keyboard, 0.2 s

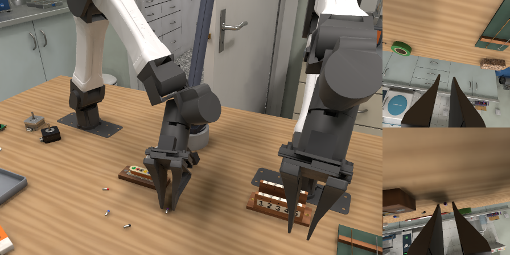R -44 444 473, -15 67 -73, 97 -3 -23, 21. L 147 328 304, -32 75 -58, 88 0 -47, 21. Camera 457, 0 50 87, 100 0 0

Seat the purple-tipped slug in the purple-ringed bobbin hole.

R> x17
